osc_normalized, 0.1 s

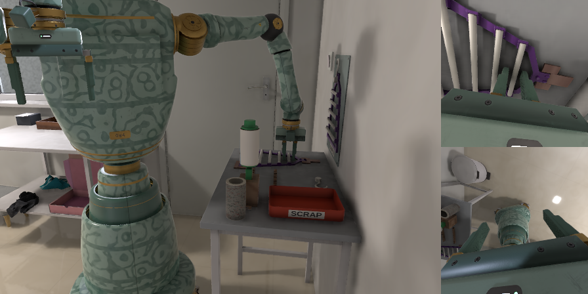R 427 -112 339, 0 0 -100, 0 -100 0, 110. L 107 625 16, 0 -1 -100, 52 85 -1, 24. Base. Camera 1089 -22 416, -90 33 -30, 35 94 -1

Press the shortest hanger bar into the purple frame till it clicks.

[0.000, 0.000, 0.000, 0.000, 0.000, 0.000, -1.00, 0.002, 0.003, 0.003, 0.000, 0.000, 0.000, 0.56, 0.000, 0.000, 0.000]
